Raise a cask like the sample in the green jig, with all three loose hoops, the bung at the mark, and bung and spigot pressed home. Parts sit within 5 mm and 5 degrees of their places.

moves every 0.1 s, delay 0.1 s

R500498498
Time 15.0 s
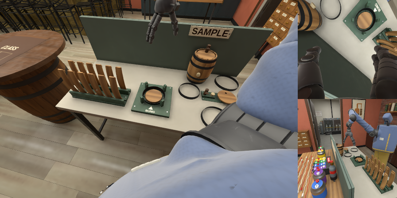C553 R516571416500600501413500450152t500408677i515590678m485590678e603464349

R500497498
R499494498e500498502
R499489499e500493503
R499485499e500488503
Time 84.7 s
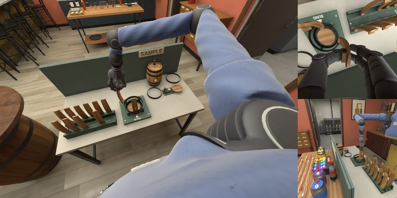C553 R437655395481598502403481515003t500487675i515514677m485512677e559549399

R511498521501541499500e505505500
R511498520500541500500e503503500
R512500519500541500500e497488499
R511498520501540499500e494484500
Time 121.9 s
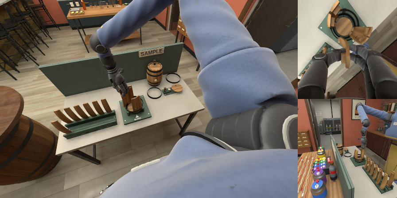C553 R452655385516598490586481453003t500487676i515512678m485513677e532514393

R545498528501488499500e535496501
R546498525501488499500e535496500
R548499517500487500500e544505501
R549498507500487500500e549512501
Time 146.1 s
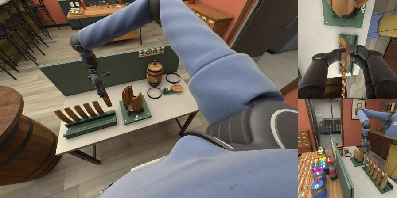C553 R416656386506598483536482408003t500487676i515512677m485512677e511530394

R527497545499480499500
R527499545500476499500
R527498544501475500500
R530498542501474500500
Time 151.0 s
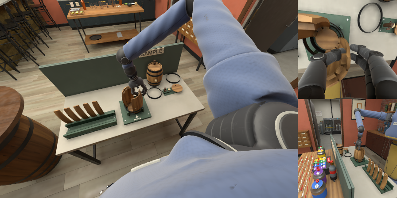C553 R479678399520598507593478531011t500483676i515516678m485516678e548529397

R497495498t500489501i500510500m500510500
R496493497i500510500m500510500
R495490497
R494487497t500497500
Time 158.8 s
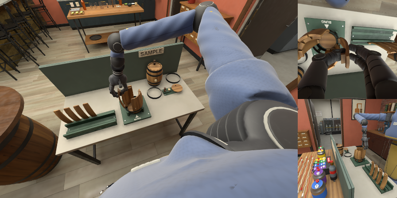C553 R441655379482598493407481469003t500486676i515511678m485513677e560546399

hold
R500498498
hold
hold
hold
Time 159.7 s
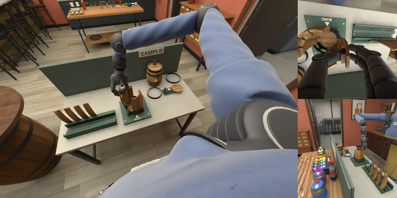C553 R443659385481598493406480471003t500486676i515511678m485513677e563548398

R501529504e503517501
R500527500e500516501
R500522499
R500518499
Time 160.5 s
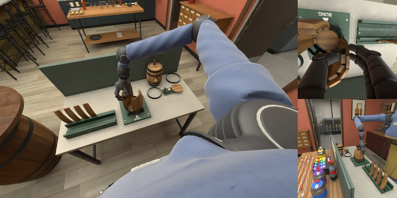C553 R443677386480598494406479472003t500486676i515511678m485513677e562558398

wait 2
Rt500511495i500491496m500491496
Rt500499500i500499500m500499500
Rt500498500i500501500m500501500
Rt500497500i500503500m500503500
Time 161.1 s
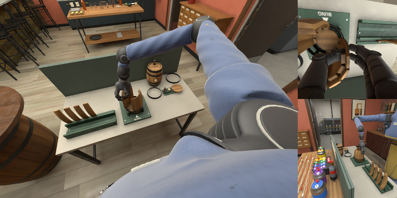C553 R443677387480598494406479472006t500484676i515512678m485514678e562558399

Rt500498500i500503500m500504500
Rt500498500i500503500
Rt500499500i500503500
Rt500499500i500503500
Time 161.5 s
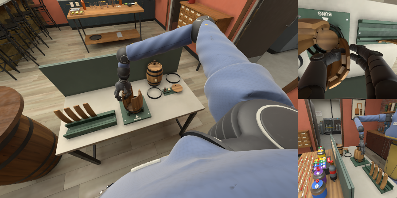C553 R443677386480598494406479472012t500482676i515515678m485517678e562559398

R501496499t500492500i500510500m500508500
R503494499t500490500i500511500m500509500
R504490500i500509500
R505487500
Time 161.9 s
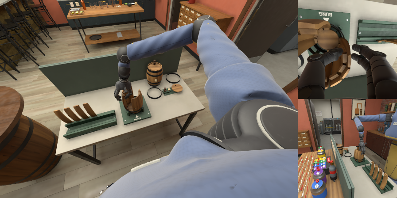C553 R445675387480598494406479472029t500473676i515525678m485525678e564557398

R506480500m500502500e509488499
R507471501e511483498
R499463500500496500500e504479499
R486462495501490499500
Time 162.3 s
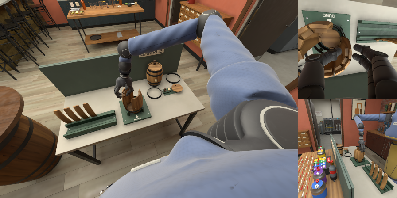C553 R446664387480598494407479470032t500472676i515527678m485527678e567550398

R468467491502482498500
R453480487503472497500
R444490485503465497500e427485502
R443495484503461497500e423484498
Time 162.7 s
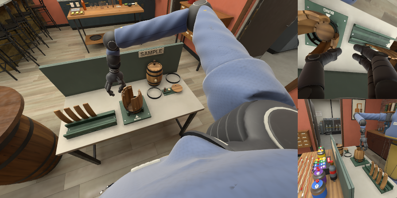C553 R429655383486599491424483437032t500472676i515527678m485527678e544543399

R444497484502461498500e426485494
R445499484501460498500
R445501485500460499500
R443504484500460500500
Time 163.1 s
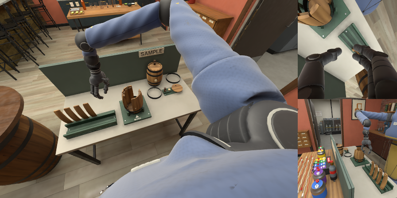C553 R406655377496599486471486405032t500472676i515527678m485527678e513537395

R444506484499461500500e425494476
R445506484498464500500e425494471
R452505486498471500500
R463505489499480501500
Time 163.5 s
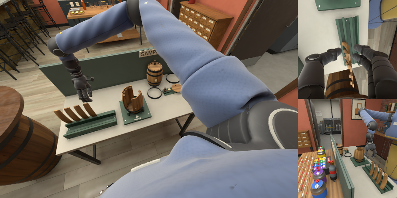C553 R384658371505598483522482404032t500472676i515527678m485527678e483534383

R478503493500489501500
R491500497500496501500
hold
hold
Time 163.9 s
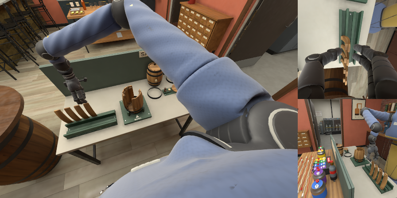C553 R378659370506598483532482407032t500472676i515527678m485527678e476535380

hold
hold
R500509495501500500500
R501518493
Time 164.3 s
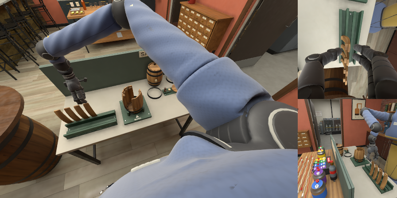C553 R378661369506598483532483407032t500472676i515527678m485527678e476536380

R502525493501500500500
R502527494
R502527493
R502523492t500503500i500496500m500496500
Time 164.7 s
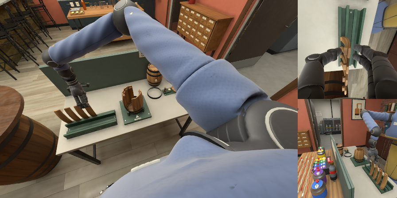C553 R379672367506599484532483407032t500472676i515527678m485527678e475543380

R502518492t500511500i500489500m500489500
R502513492t500501500i500499500m500499500
R501507494t500508498i500493498m500493498
Rt500504500i500495500m500495500
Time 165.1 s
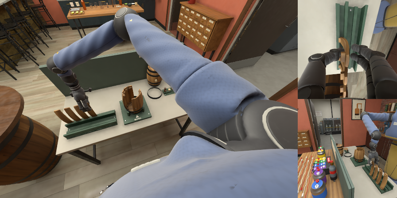C553 R380679364506599484532483407022t500477676i515522678m485521678e475548380

R500498499t500503500i500496500m500496500
Rt500502501i500497501m500497501
Rt500503501i500496500m500496500
Ri500495500
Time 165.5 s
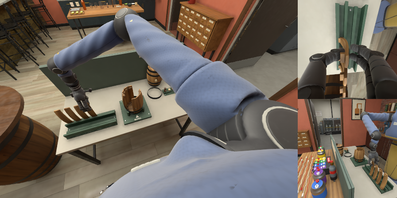C553 R380679365506599484532483407012t500482676i515516678m485516678e475548381

Rt500504500i500495500m500495500
Rt500505500i500495500m500496500
Rt500502499i500499499m500499499
Rt500510496i500492497m500493497
Rt500519490i500486493m500486493
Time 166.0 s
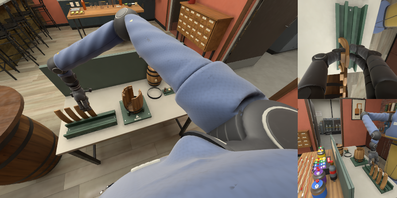C553 R380679365506599484532483407005t500485676i515513678m485513678e475548381

Rt500523488i500482492m500482492
hold
hold
hold
R500488499e499492499
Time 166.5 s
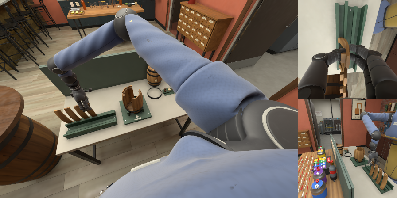C553 R380679365506599484532483407003t500487676i515512677m485512677e475548381

R500476499
R500462499499500500500
R502455501
R512458511
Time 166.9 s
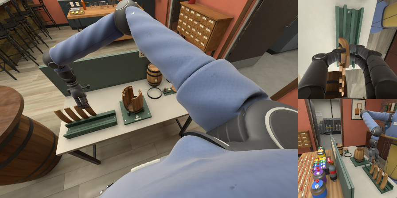C553 R380665365505598484532483407003t500487676i515512677m485512677e478538381

R524467521499498499500
R534480530499492499500e523481508
R538489535499485499500e522483507
R540496535499479500500e518484505
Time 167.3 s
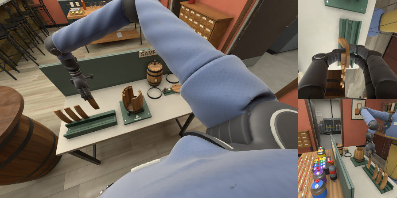C553 R393655377508598483542482411003t500487676i515512677m485512677e488529385

R539498535500474500500
R539499535500472500500
R540498534500472499500
R540499534501473499500
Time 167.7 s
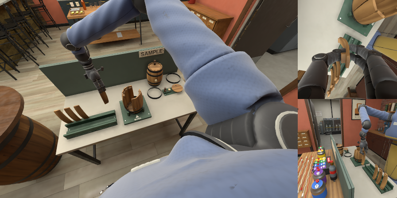C553 R410656392514598487573481434003t500487676i515512677m485512677e496522387

R541498536501472500500
R540498536500472500500e520495505
R540498536500472500500e521498506
R539500535501473500500e523501507
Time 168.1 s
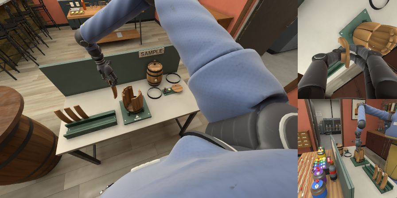C553 R428655409517598493593481469003t500487676i515512677m485512677e506517389

R539498535501473500500e526503508
R540498532501472499500e528501507
R543497530501471499500e534503508
R547497522501471500500e541499507
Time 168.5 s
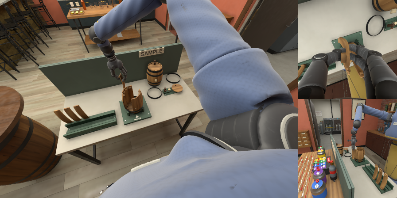C553 R445655424519598502598481508003t500487676i515512677m485512677e520516392

R550499513500471500500e550501507
R550498498500471500500e555503506
R549498486501472500500e555498502
R546498477501473500500e556503501
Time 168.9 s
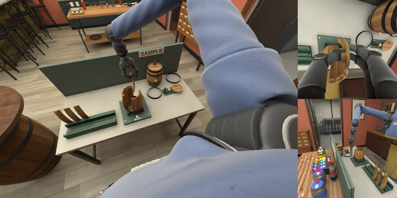C553 R466655425516598510586481548003t500487676i515512677m485512677e543515393

R542498475500475499500e555508500
R534499479499480499500e544508499
R524499485499485499500e531501497
R511498491500492500500
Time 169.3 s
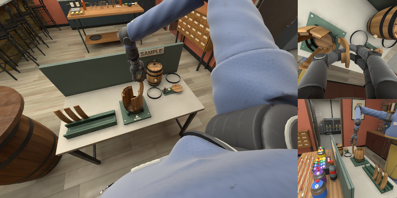C553 R481655417513598514567481572003t500487676i515512677m485512677e562516393

hold
hold
R499499499499500499500
hold
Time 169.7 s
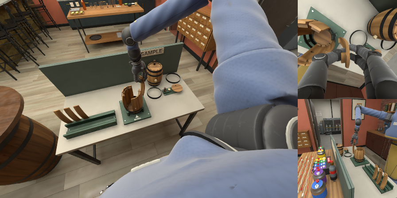C553 R482655417513598514565481574003t500487676i515512677m485512677e563516393

hold
Rt500521490i500482492
R500498498
hold
hold
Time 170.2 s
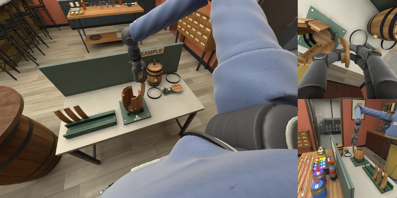C553 R482655417513598514565481574003t500487676i515512677m485512677e563516393

R492500491501500500500
R484502484
R479506479502500499500
R479510480502500499500
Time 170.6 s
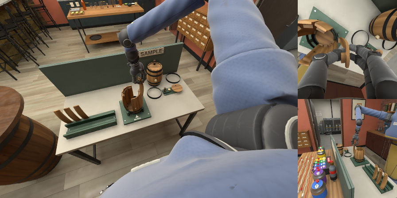C553 R477657412513598515565480573003t500487676i515512677m485512677e557516394

R486519485
R495526491e493526507
R500527496e502534508
R501524497e504532507
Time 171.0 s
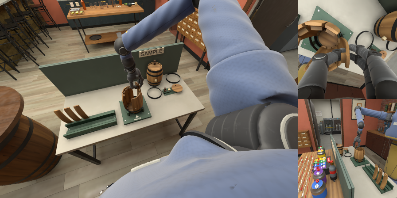C553 R474667408514598516565479573003t500487676i515512677m485512677e553525396

R500519498e500521504
R499515497
R498513497
R499512497
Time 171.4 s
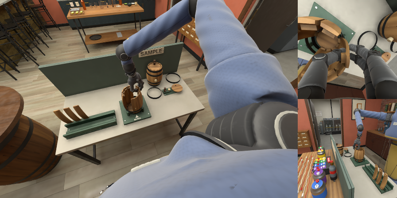C553 R473675407514598516565479573003t500487676i515512677m485512677e551531397

R500507498
hold
R501501499
hold
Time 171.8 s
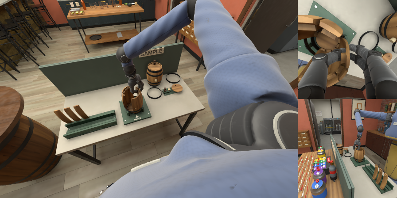C553 R473677407514598516565479573003t500487676i515512677m485512677e551533398

Rt500516493i500486494m500487495
Rt500505498i500495498m500495498
Rt500499500i500501500m500501500
Rt500498500i500502500m500502500
Rt500497500i500503500m500503500
hold
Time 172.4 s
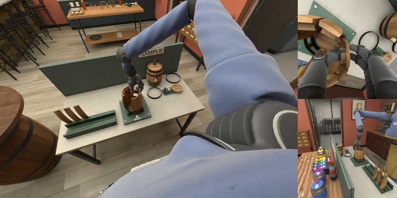C553 R473677407514598516565479573007t500485676i515514678m485515678e551533398

Rt500498500
Ri500502500m500501500
Rt500495500i500505500m500504500
R498495497t500490500i500511500m500510500
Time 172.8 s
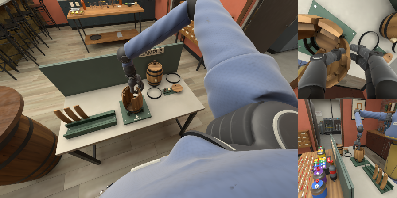C553 R473677407514598516565479573011t500482676i515516678m485516678e551533398

R497492496
R496489495t500493500
R495486494
R494477493
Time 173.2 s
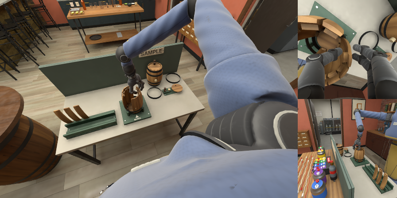C553 R472674406514598516565479573031t500473676i515526678m485526678e551531397

R493469492
R487462490500503500500e495479496
R478462487500507501500e486479496
R465469484500514502500
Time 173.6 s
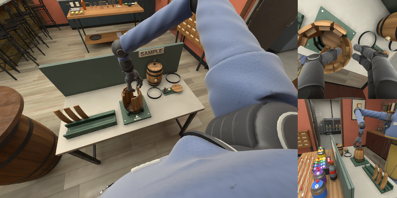C553 R468661403513598516567479571032t500472676i515527678m485526678e548522396

R454479481499520503500
R449487481499525503500e456494497
R449491481499529504500e453489494
R448492480499531504500e456498495
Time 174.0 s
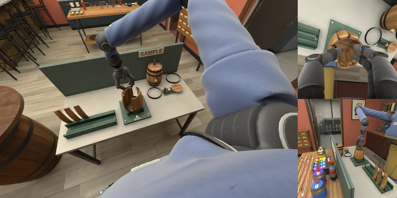C553 R449653396513599511587483547032t500472676i515527678m485526678e530518394

R448494480499532504500e463510498
R449497480499531504500e460507495
R449498480498532503500e456501491
R448498481498532502500e459507492
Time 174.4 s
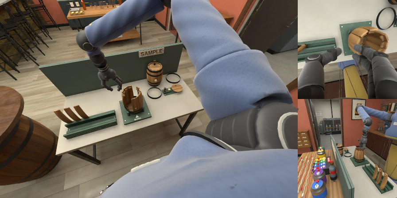C553 R427652387511599504599489503032t500472676i515527678m485526678e512519391

R448500481498531502500e462518494
R447502480499532501500
R448503480499532501500e458516489
R448503480498532500500e456510485
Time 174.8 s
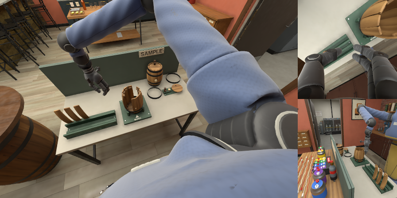C553 R405652379510599496590490457032t500472676i515527678m485526678e495525387

R449504481498532500500e457516485
R449506480498531499500e460524486
R450507480498530499500e459521483
R450508481498527498500e456516478
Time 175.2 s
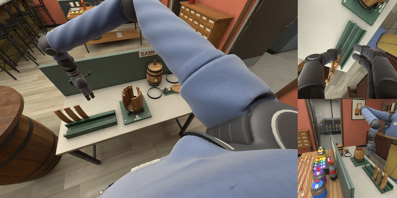C553 R384655372508599489561486422032t500472676i515527678m485526678e478532380

R452509482498523498500e456517476
R462508485499516499500
R473504489500510500500
R486502494500505500500
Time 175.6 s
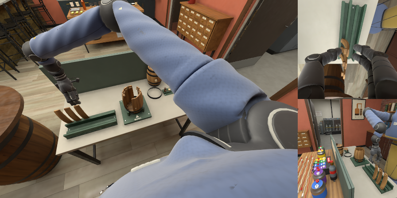C553 R366659365507598484535483408032t500472676i515527678m485526678e464538372

R496500497
hold
hold
hold
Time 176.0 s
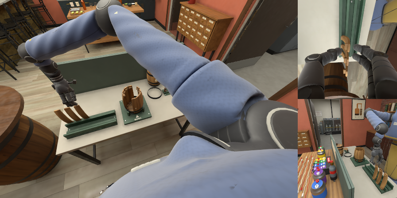C553 R363659364506598483532482407032t500472676i515527678m485526678e462538371

hold
hold
hold
R501499499
hold
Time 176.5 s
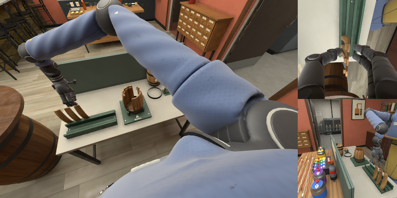C553 R363659364506598484532482407032t500472676i515527678m485526678e462538372

R500499499
hold
hold
R500508496
R501518494501501500500
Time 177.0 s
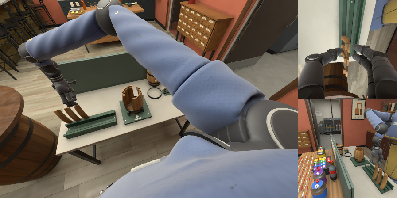C553 R363659365506598484532483407032t500472676i515527678m485526678e462539372

R501526493
R501528493
R501527492
R502522492t500503500i500496500m500497500
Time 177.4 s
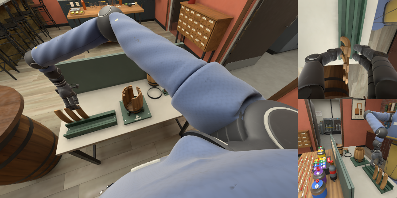C553 R364671362506599484531483407032t500472676i515527678m485526678e461547372

R502518492t500510500i500489500m500489500
R502513492t500510500
R501507494t500502500i500498500m500499500
Rt500509497i500493498m500493498
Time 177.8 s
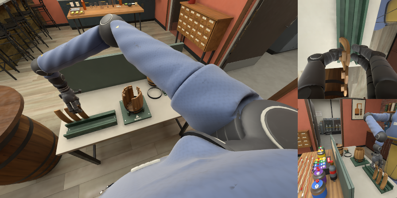C553 R365678360506599484532483407015t500480676i515518678m485518678e461551372

Rt500501500i500499500m500499500
Rt500507498i500494498m500494498
Rt500498502i500499501m500500501
Rt500501502i500497501m500497501
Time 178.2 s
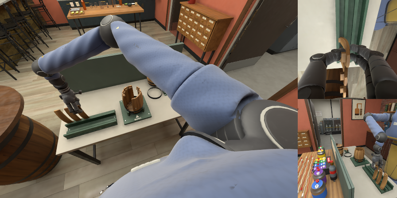C553 R365678360506599484531483407008t500484675i515515677m485515677e461551372

Rt500496501
Rt500497501i500496501m500496501
Ri500495500m500495500
Ri500494500m500495500
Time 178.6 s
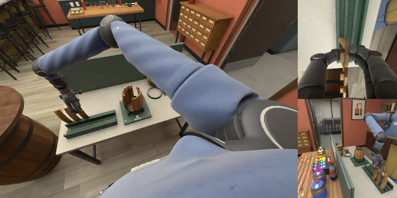C553 R365678360506599484531483407009t500481677i515512679m485512678e461551372

Rt500503499i500497499m500497499
Rt500513495i500492496m500492496
Rt500522490i500486493m500486493
Rt500524489i500483492m500483492
